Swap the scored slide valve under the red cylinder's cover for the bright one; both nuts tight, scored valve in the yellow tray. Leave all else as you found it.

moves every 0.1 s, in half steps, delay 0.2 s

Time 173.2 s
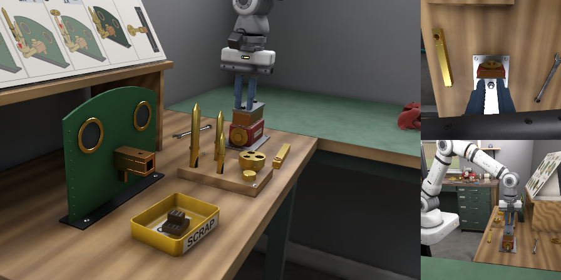C519 R523555465500600500403500523016e590456413

R500500500500374500500
R500498500500374500500
R500500500500374500500
R500500500500374500500
R500500500500374500500
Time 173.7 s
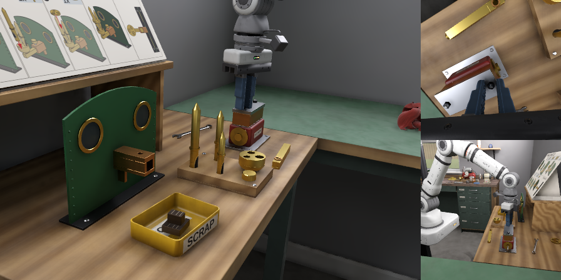C519 R523555465500600500435500424016e590456413

R500500500500374500500
R502500499500374500500
R502500499500374500500
R500498500500374500500
R500498500500374500500
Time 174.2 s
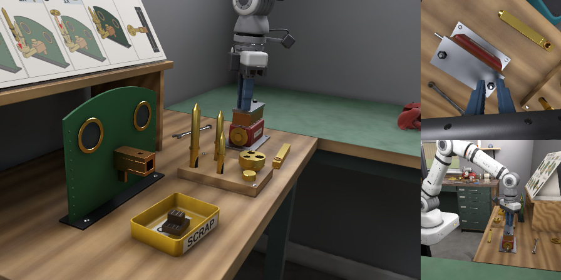C519 R523555465500600500537500407016e590456413

R500500500500374500500
R500500500500374500500
R500500500500400500500
R500500500500448500500
R502500499500484500500
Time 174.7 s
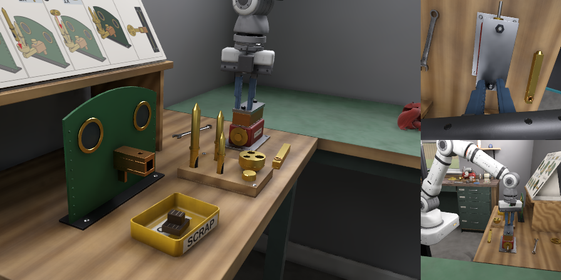C519 R523555465500600500599500489016e589456413

hold
hold
R500498500500502500484
hold
hold
hold
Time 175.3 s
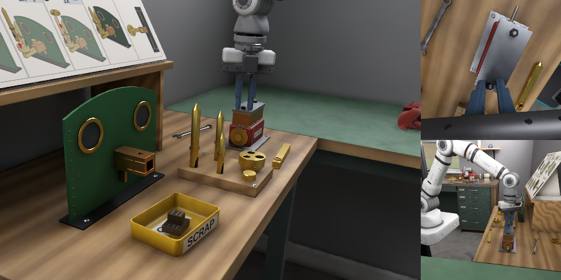C519 R523555465500600500600500503016e589456413

hold
hold
R502500499500508500500
R500500500500548500500
R500500500500592500500
R500500500500620500500
